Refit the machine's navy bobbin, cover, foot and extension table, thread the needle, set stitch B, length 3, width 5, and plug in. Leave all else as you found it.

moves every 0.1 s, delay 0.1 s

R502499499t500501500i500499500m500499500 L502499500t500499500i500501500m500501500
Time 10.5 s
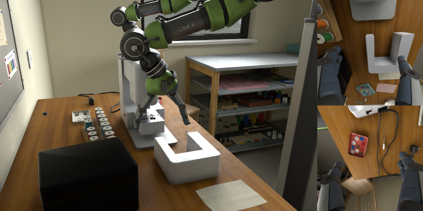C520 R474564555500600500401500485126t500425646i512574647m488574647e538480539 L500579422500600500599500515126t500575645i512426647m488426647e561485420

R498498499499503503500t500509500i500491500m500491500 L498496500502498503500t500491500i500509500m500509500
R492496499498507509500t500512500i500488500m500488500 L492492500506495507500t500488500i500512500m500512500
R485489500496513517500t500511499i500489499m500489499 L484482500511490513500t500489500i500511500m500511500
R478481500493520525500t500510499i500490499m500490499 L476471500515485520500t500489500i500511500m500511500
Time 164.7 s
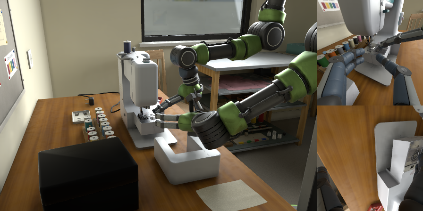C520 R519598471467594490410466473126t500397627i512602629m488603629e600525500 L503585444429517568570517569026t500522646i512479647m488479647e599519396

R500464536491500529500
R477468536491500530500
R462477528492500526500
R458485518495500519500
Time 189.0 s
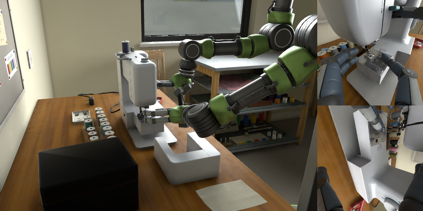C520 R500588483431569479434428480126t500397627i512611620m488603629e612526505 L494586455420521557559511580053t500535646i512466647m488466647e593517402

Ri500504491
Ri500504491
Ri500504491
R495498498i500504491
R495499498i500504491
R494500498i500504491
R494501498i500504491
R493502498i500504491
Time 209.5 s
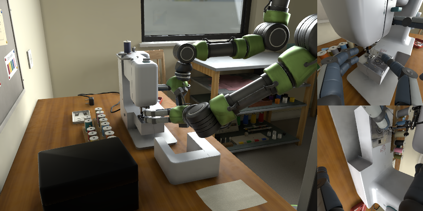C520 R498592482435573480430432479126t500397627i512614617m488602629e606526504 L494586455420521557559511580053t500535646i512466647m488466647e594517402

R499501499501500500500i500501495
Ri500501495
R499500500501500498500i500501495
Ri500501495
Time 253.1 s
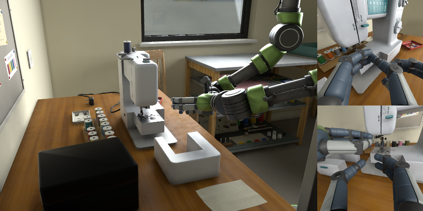C520 R523588470418505443443500582020t500481646i512518647m488518647e622526505 L513578462413517546549517586000t500504644i512496645m488496645e627526399

R493502486
R491502485
R491502486
R491501488
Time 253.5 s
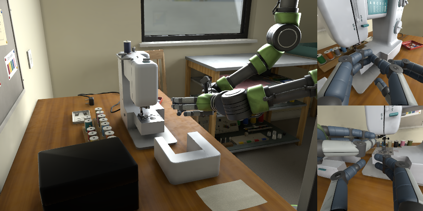C520 R521588466418505443443500582020t500481646i512518647m488518647e619526506 L513578462413517546549517586000t500504644i512496645m488496645e627526399

R490500490
R490499491
R490499492
R490499492
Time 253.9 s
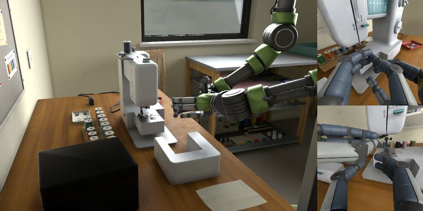C520 R517589463418505443443500582020t500481646i512518647m488518647e616526506 L513578462413517546549517586000t500504644i512496645m488496645e627526399

hold
hold
hold
hold
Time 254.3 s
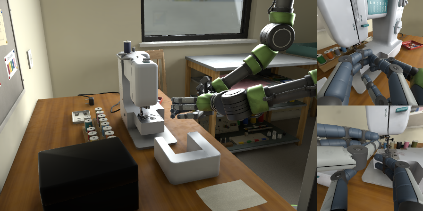C520 R515589461418505443443500582020t500481646i512518647m488518647e613526506 L513578462413517546549517586000t500504644i512496645m488496645e627526399

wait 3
Rt500503499i500498499m500498499
R501498500t500510497i500493498m500493498
Rt500505500i500495500m500495500
Rt500503501
Rt500502501i500497501m500497501
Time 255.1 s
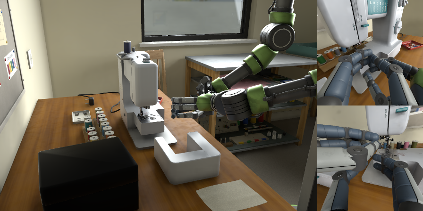C520 R515589461418505443443500582009t500487644i512513646m488514646e614526506 L513578462413517546549517586000t500504644i512496645m488496645e627526399

Rt500504500i500496500m500496500
Rt500505500i500495500m500495500
Rt500505500i500495500m500495500
Rt500504500i500495500m500495500
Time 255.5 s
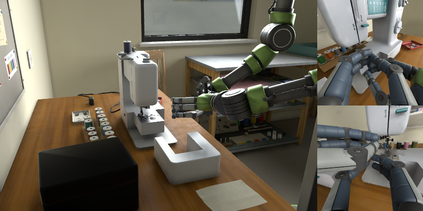C520 R515588461418505443443500582002t500490645i512510647m488510646e614526506 L513578462413517546549517586000t500504644i512496645m488496645e627526399

Rt500501500i500499500m500499500
Rt500511495i500491496m500492496
Rt500520489i500485492m500485492
Rt500523485i500481490m500481490
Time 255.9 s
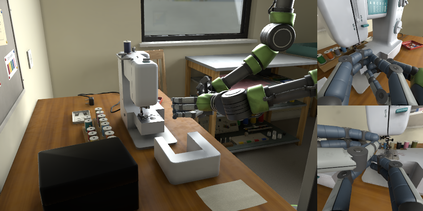C520 R515588461418505443443500582000t500495645i512505646m488506646e614526506 L513578462413517546549517586000t500504644i512496645m488496645e627526399

Rt500520487
Rm500484492
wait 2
Lt500497498i500501499m500502499
Lt500507501i500493501m500493501
Lt500518501i500483501m500483501
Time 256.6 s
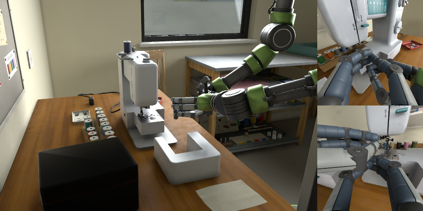C520 R515588461418505443443500582000t500500642i512502645m488502645e614526506 L513578462413517546549517586000t500504644i512496645m488496645e627526399

Lt500520501i500481501m500480501
Lt500515501
hold
hold
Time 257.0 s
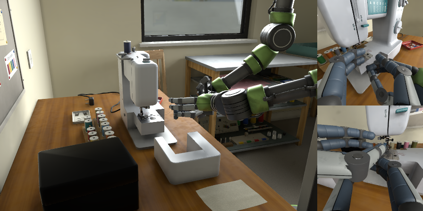C520 R515588461418505443443500582000t500500642i512502645m488502645e614526506 L513578462413517546549517586028t500523645i512479646m488478646e627526399

hold
Li500499500
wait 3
R501499502 L505499496
R502498507 L512498488
R502497511 L521498479499501500500
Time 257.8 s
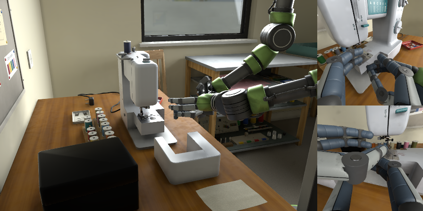C520 R515588461418505443443500582000t500500642i512502645m488502645e614526506 L514578461413517546549517586033t500526645i512476646m488475646e627526399

R503497513 L530497470
R503496513 L535495465498502502500t500509500i500491500m500491500
R502496514 L536494463496502505500t500516500i500483500m500484500
R501495515 L530490469490505513500i500485500
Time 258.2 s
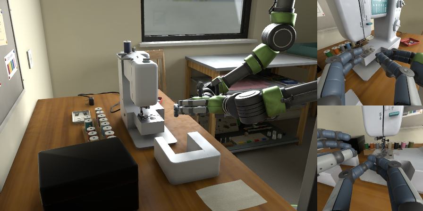C520 R516588465418505443443500582000t500500642i512502645m488502645e615526506 L522577452414518547550518585042t500530645i512471647m488471646e636526397

R501494516 L519486481482508522500t500509500m500491500
R500493517 L508483493475512530500
R500492517 L502482502471514535500
R500491518501499499500 L501482507469516537500
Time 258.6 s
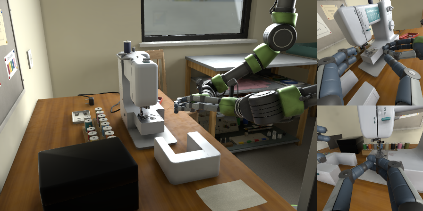C520 R516586470418505443443500582000t500500642i512502645m488502645e616526506 L528573446415507553550545574065t500542646i512459646m488460646e645526396

R501490518 L502484509468517538500
R501489518 L504486509467519537500
R500489518 L506490509466520537500
R499489518500499500500 L507493508466521536500
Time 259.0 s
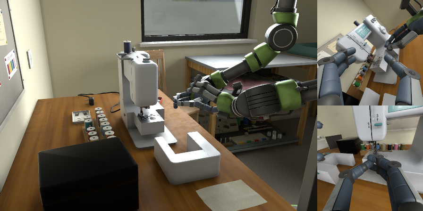C520 R516584475418506442442500582000t500500642i512502645m488502645e617526506 L528568449424495565537579549066t500542646i512459646m488459646e644526396

R499489518 L508497507466521535500
R498489518500499500500 L508500505466522534500
R498489518500499500500 L509504503465523533500
R499491515 L509507500464524532500
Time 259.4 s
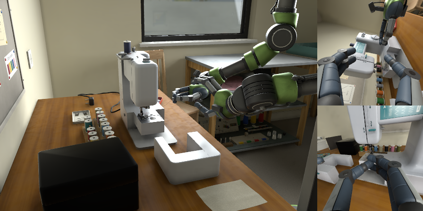C520 R515580481419507442441500581000t500500642i512502645m488502645e617526506 L531567452446498584504600505066t500542646i512459646m488459646e643526396

R500494509500499500500 L509510496464524531500
L508513491463525529500
L508515487462525528500
L506517482461526526500
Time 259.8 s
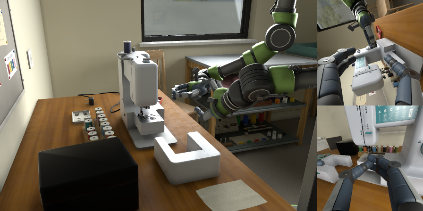C520 R515578484420507441441500581000t500500642i512502645m488502645e616526506 L534571451468518593468590471066t500542646i512459646m488459646e642526396

L504518477461526525500
R501499500 L502518471460526524500
L500517466459526522500
L498516461458527520500
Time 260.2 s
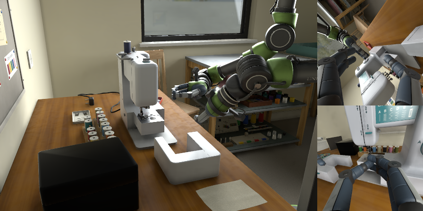C520 R515578484420507441441500580000t500500642i512502645m488502645e616526506 L535577443484549585435560453066t500542646i512459646m488459646e641526396

L496513456458527519500
L495510452458526517500
L494506450458524515500
L494503453462521512500
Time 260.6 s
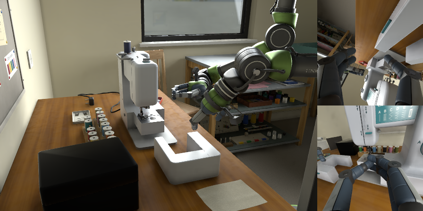C520 R515578484420507441441500580000t500500642i512502645m488502645e616526506 L534582429492580559413523456066t500542646i512459646m488459646e640526396

L494500460469517509500
L496499471478512506500
L498498482487507503500
L499499492
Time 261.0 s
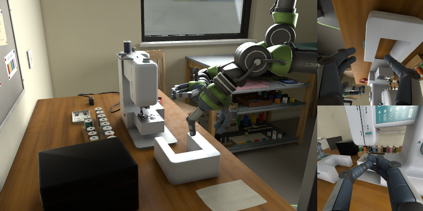C520 R515578484420507441441500580000t500500642i512502645m488502645e616526506 L532583417491594533405502469066t500542646i512459646m488459646e640526396

L500499497
hold
hold
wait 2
L502509499t500497500i500502500m500502500
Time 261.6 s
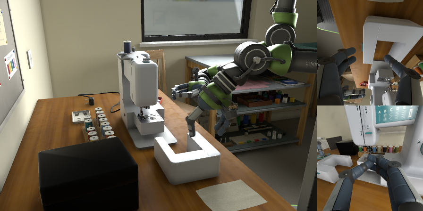C520 R515578484420507441441500580000t500500642i512502645m488502645e616526506 L532583415491595529404500471066t500542646i512459646m488459646e640526396

L503518499t500490499i500507500m500507500
L504526498t500496500i500503500m500503500
L503528499t500501500m500501500
L502528499500500501500i500498500m500498500
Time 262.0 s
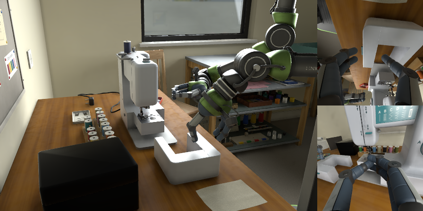C520 R515578484420507441441500581000t500500642i512502645m488502645e616526506 L532588415491595529404500471056t500536645i512463647m488463646e640526396

L501528499
L501527499i500499500
L501524500
L501517500
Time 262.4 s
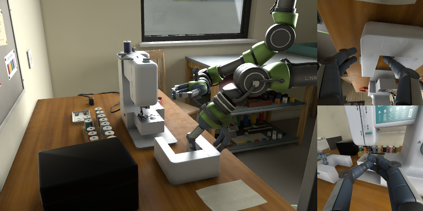C520 R515578484420507441441500581000t500500642i512502645m488502645e616526506 L532597415491595529404500471060t500539645i512462646m488462646e639526397

hold
hold
Lt500496500i500504500m500504500
Lt500488500i500512500m500512500
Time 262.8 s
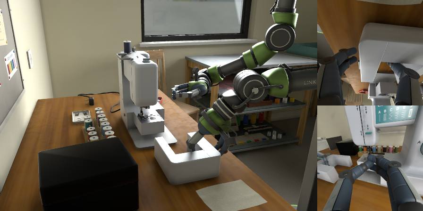C520 R515578484420507441441500581000t500500642i512502645m488502645e616526506 L532601415490595529404499471060t500539645i512462646m488462646e638526397

Lt500488500i500512500m500512500
Lt500488500i500512500m500512500
Lt500495499i500503499m500504499
Lt500487495i500509497m500510497
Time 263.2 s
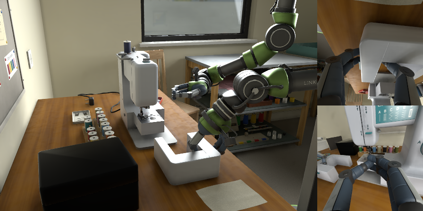C520 R515578484420507441441500580000t500500642i512502645m488502645e616526506 L532601415491595529404500471036t500527646i512474647m488473647e638526397

Lt500479491i500515495m500516495
Lt500478491i500516495m500517495
Lt500476491i500520494m500521494
Lt500476491i500521494
Li500522493m500521493
Lt500475490m500521493
Lm500522493
Lt500474489i500522493
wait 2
L501492500
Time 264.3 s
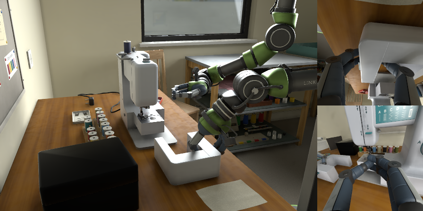C520 R515578484420507441441500581000t500500642i512502645m488502645e616526506 L532601415491595529404500471032t500524644i512475646m488475646e638526397

L501485500
L501474500
L501466500
L501462500
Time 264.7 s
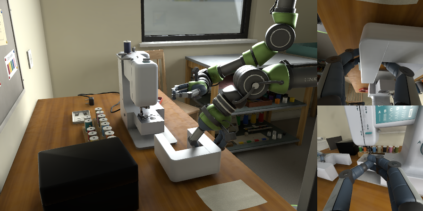C520 R515578484420507441441500580000t500500642i512502645m488502645e616526506 L532596415491595529404500471032t500524644i512475646m488475646e639526397

L502464500
L501474500
hold
hold
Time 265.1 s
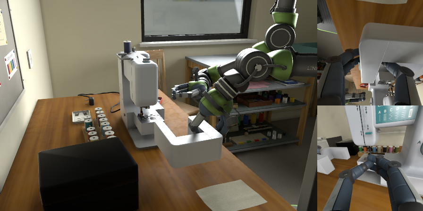C520 R515578484420507441441500580000t500500642i512502645m488502645e616526506 L533586415491595529404500471032t500524644i512475646m488475646e640526396

hold
L501498499
hold
hold
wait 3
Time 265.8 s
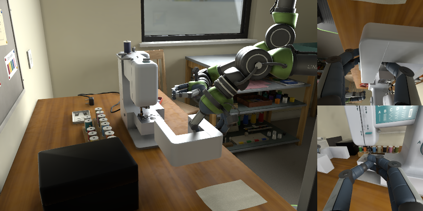C520 R515578484420507441441500580000t500500642i512502645m488502645e616526506 L532586415491595529404500471032t500524644i512475646m488475646e640526396

hold
L500499500
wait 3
L493502505
L484506510
L472511516
L464515521499501501500
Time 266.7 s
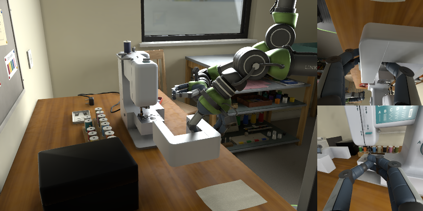C520 R515578484420507441441500581000t500500642i512502645m488502645e616526506 L531587416491595530404500471032t500524644i512475646m488475646e638526397

L465517523
L470518524
L479518523
L487516521
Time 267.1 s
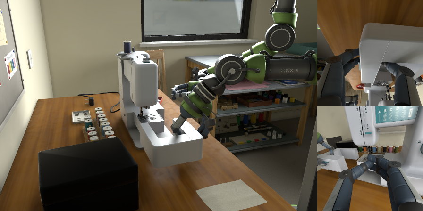C520 R515578484420507441441500581000t500500642i512502645m488502645e616526506 L520592423491595529404500471032t500524644i512475646m488475646e626526398

L494511514
L497505508
hold
hold
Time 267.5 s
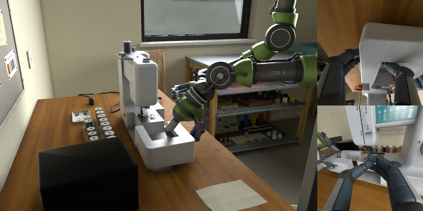C520 R515578484420507441441500581000t500500642i512502645m488502645e617526506 L516596428491595529404500472032t500524644i512475646m488475646e621525400

L501499500
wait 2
L500499507
L500500513500500502500
L499500513
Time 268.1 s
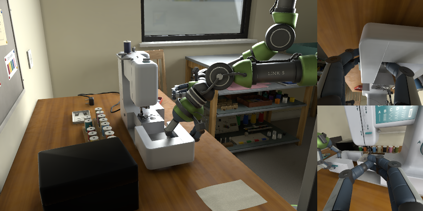C520 R515578484420507441441500580000t500500642i512502645m488502645e617526506 L516597429491595529404500471032t500524644i512475646m488475646e621525400

hold
hold
L501499501
hold
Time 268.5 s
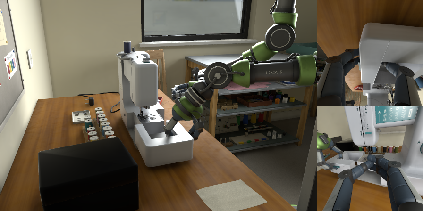C520 R515578484420507441441500581000t500500642i512502645m488502645e616526506 L516597432490595529404498471032t500524644i512475646m488475646e620525400

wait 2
L501498502500500500500
L500498503
L499498505
L499499506
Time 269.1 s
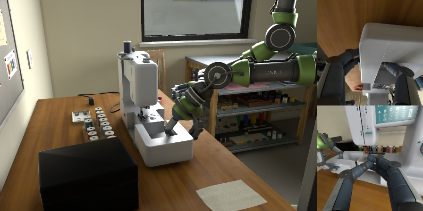C520 R515578484420507441441500581000t500500642i512502645m488502645e616526506 L516597432490595529404499471032t500524644i512475646m488475646e620525401

L499499506
L499499506500500500500
L499498506
L499498506t500475490i500523492m500522492
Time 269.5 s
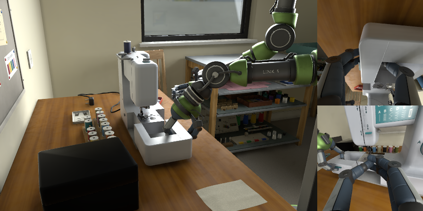C520 R515578484420507441441500581000t500500642i512502645m488502645e616526506 L515598434491595529404499471032t500524644i512475646m488475646e619525401

L499498505
hold
hold
hold
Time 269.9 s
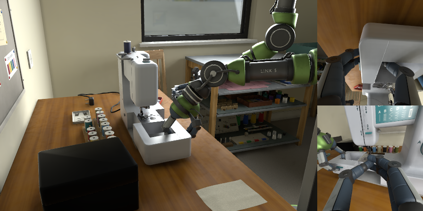C520 R515578484420507441441500580000t500500642i512502645m488502645e616526506 L515597436491595529404500471032t500525644i512475646m488476646e618525402

hold
L500498505
L499498510
L497498515
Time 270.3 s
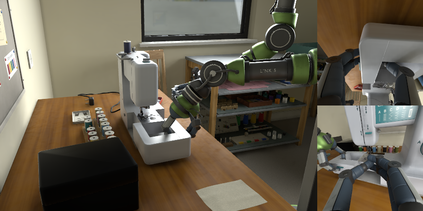C520 R515578484420507441441500581000t500500642i512502645m488502645e617526506 L514597437491595529404500471032t500525644i512475646m488476646e618525402

L496499518499501500500
L495499519
L495499519
L495498519
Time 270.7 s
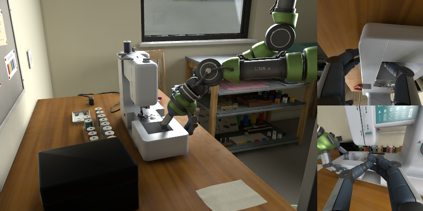C520 R515578484420507441441500581000t500500642i512502645m488502645e617526506 L513598442491595528404499471032t500525644i512475646m488476646e615524403

L496498519
L496498519
L496498519
L496499519
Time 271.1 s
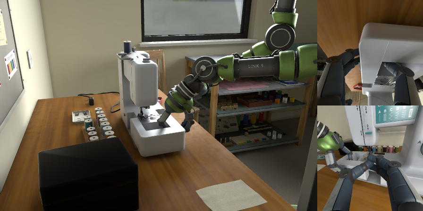C520 R515578484420507441441500580000t500500642i512502645m488502645e617526506 L511597447491596528404499471032t500525644i512476646m488476646e612523406

L497499518
L498499514
hold
hold
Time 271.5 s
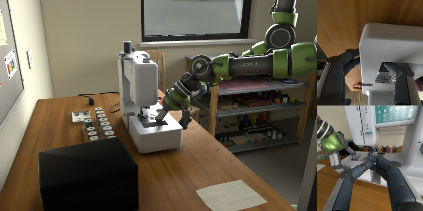C520 R515578484420507441441500581000t500500642i512502645m488502645e617526506 L510598452491596528404499472032t500525644i512476646m488476646e609522408

hold
hold
L502499501
L502501501
hold
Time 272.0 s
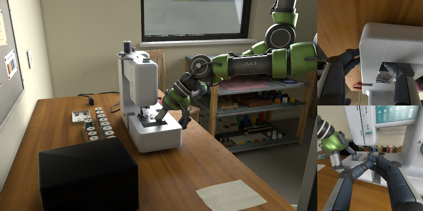C520 R515578484420507441441500580000t500500642i512502645m488502645e617526506 L509598453491596528404499472032t500525644i512476646m488476646e608522409

L502502500
hold
hold
hold
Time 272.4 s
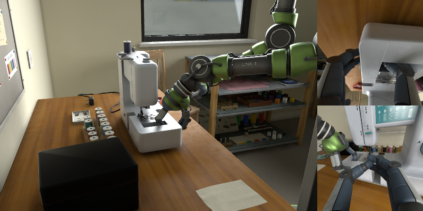C520 R515578484420507441441500581000t500500642i512502645m488502645e617526506 L509598453490595528404499471032t500525644i512476646m488476646e608522409

L501498500500500501500
hold
hold
hold
L501498499500500501500
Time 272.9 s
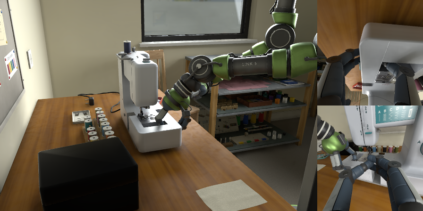C520 R515578484420507441441500581000t500500642i512502645m488502645e617526506 L509598453490595528404498471032t500525644i512476646m488476646e608522409

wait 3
Lt500475490i500521492m500520493
L501500500500500500500t500488496i500510497m500510497
Lt500501500i500500501m500500501
Lt500502500i500499500m500499500
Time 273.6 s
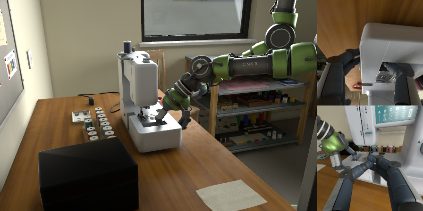C520 R515578484420507441441500581000t500500642i512502645m488502645e617526506 L509598453489595528404498471033t500525644i512476646m488476646e609522409

Lt500502500i500497500m500498500
Lt500503500i500496500m500497500
Lt500508500i500491500m500491500
Lt500508501m500491500
